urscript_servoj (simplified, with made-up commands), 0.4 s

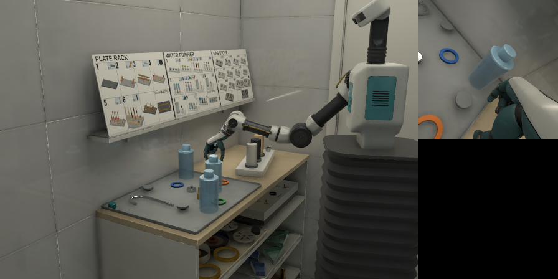R joints 38 5 67 3 -68 1, 638 -276 103, -1 0 -100, 100 -5 -1, 37, tips 15 11 124, 15 83 125, 6 44 74, -10 41 66, -21 39 59. Torso joints 425. Base. Camera 305 1575 654, 18 -95 -24, -98 -19 0
servoj([0.6559, 0.0845, 1.1704, 0.0596, -1.1851, 0.0124])
rq_move(157)
set_thumb([0.015, 0.011, 0.124])
set_index([0.015, 0.083, 0.125])
set_middle([0.006, 0.044, 0.074])
set_ring([-0.010, 0.041, 0.066])
set_little([-0.021, 0.039, 0.059])
set_torso([0.425])
set_base([0.000, 0.000, 0.0000])

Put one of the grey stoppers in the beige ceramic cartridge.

servoj([0.8141, 0.0239, 0.7559, 0.0609, -0.9218, -0.0733])
set_middle([0.006, 0.043, 0.074])
set_base([0.000, 0.000, -0.0004])
